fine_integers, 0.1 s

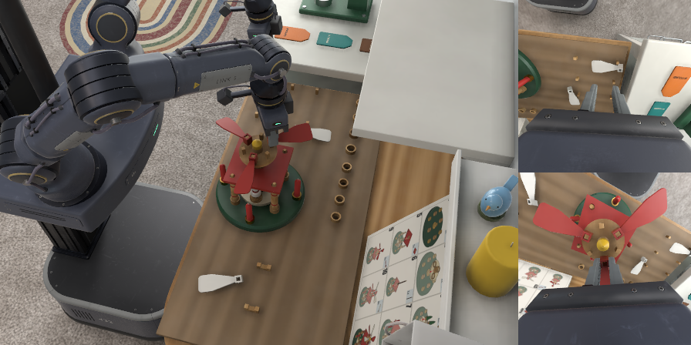R 488 7 217, 2 2 -100, -48 88 1, 14. L 402 323 155, 14 0 -99, 0 100 0, 27. Base. Camera 672 -711 1106, -17 56 -81, 97 25 -3
48752,720,21651,-7641,30162,279,1449,40235,32307,15525,-9,29968,-8,2743,0,0,0

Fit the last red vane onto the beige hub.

48845,794,21285,-7655,30210,151,962,40230,32294,15533,-8,29968,0,2743,-10,-1,-4
